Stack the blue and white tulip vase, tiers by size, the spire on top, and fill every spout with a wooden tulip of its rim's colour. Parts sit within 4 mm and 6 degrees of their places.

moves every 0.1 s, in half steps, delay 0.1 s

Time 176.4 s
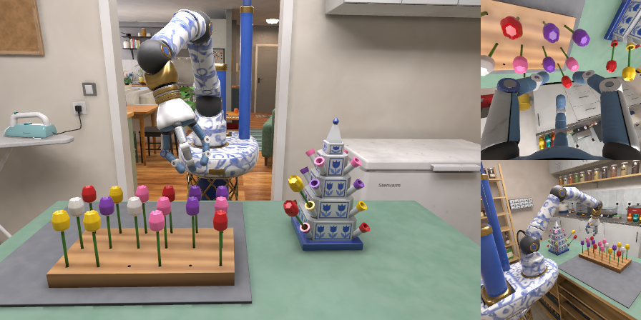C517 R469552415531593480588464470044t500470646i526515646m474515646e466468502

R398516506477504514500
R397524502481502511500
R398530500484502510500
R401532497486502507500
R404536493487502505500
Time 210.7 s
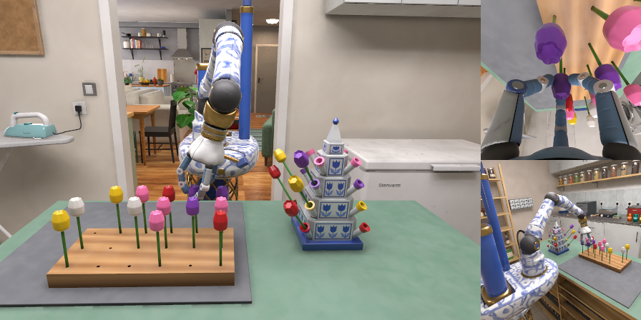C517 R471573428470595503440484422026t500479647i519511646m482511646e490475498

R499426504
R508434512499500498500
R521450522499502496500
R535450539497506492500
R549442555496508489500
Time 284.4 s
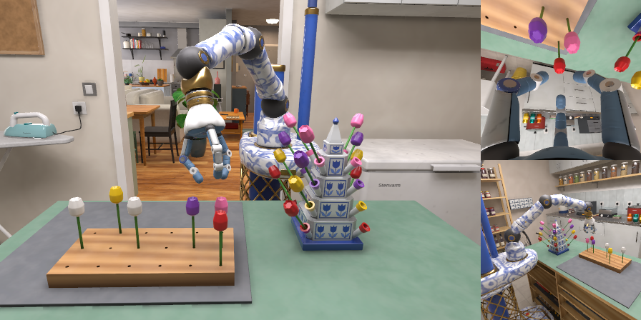C517 R488554404520590462596475491046t500469647i527515647m473515647e506479500

B500541500
B500535500
B500528500
B501521500
B501513500
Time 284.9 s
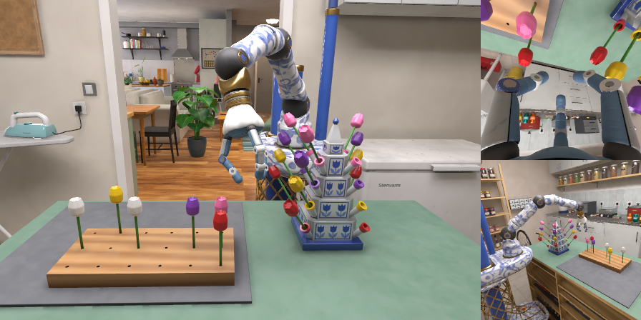C517 R507554404520590462596475491046t500469647i527515647m473515647e527479500

hold
hold
hold
hold
hold
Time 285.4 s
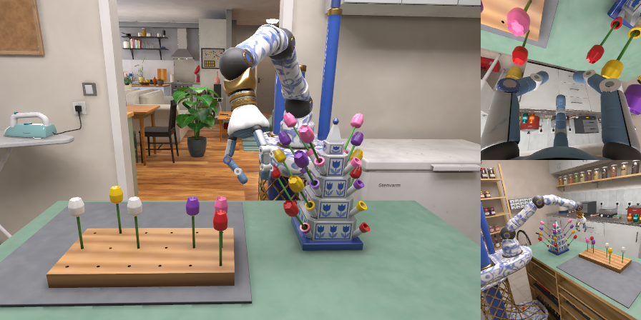C517 R509554404520590462596475491046t500469647i527515647m473515647e530479500

hold
R483502500498500501500
R463506498497502503500
R441514495494504506500
R429522491491506510500
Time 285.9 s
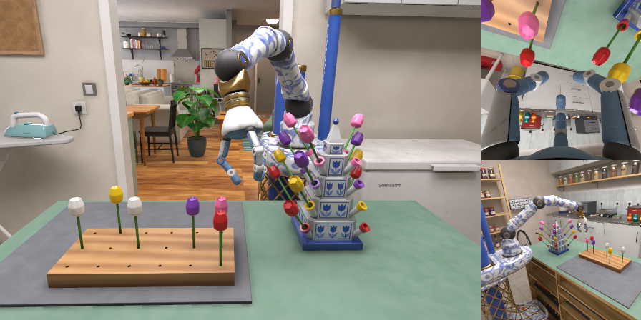C517 R504555403518590460597476491046t500469647i527515647m473515647e528480500

R431534486491506510500
R445542481493504509500
R466542480496502508500
R481534483498502505500
R495520491
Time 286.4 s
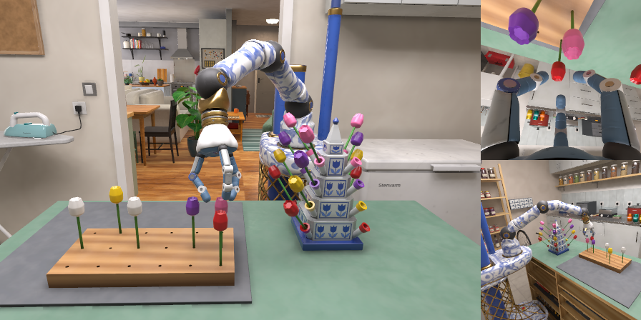C517 R489565399511589455598483489046t500469647i527515647m473515647e522489497

hold
R500500500
hold
R500502500
R504516492
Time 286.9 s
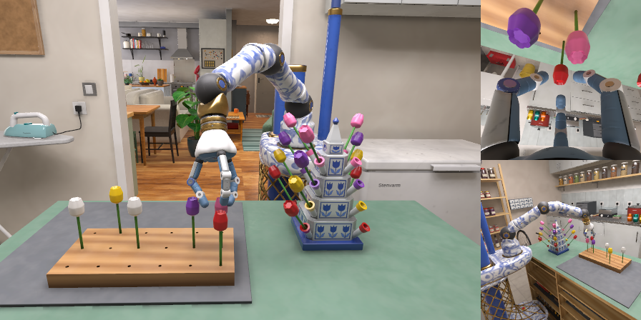C517 R489566398510588454598483488046t500469647i527515647m473515647e522491496

R505532483
R503538478
R503536480
R502522489
hold
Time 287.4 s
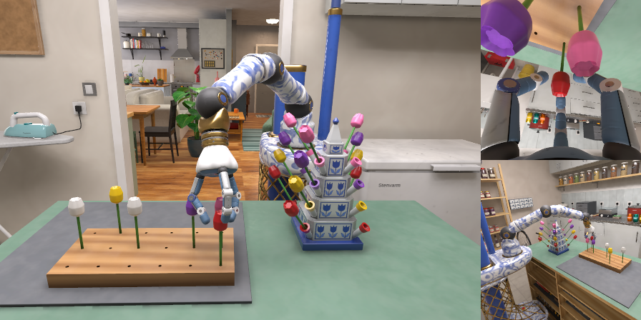C517 R490575394510588454598483488046t500469647i527515647m473515647e521498492

hold
Rt500503500i497499500m503498500
Rt500505500i495498500m505497500
R500500500t500505500m505497500
Rt500505500i495497500m505497500
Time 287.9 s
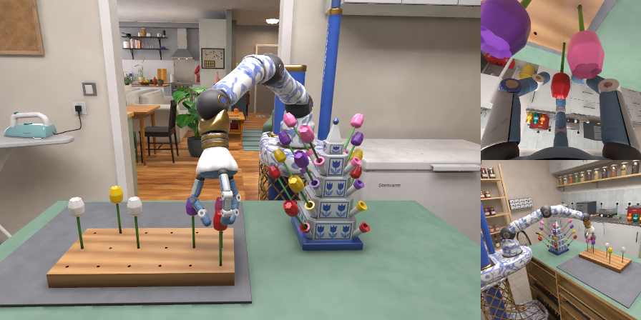C517 R490575394510588454598483488039t500473647i524514647m476514647e521498492

Rt500505500i496497500m505497500
Rt500505500i496497500m505497500
Rt500505500i495497500m505497500
Rt500502499i497499499m503498498
Rt500505497i493496496m507496496
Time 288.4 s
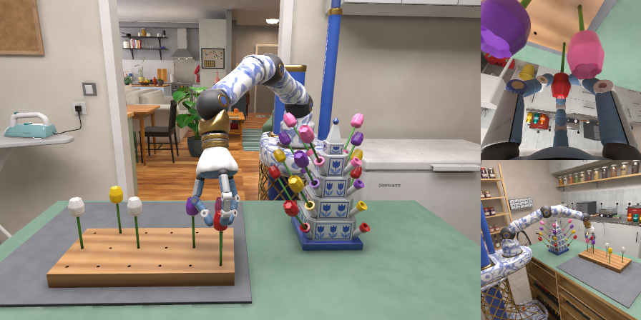C517 R490575394510588454598483488028t500478647i520511648m481511648e521498492

Rt500508496i490494494m512493494
R500496500t500509496i489493494m512493494
R500478500
R500456500
R500436500m511494495
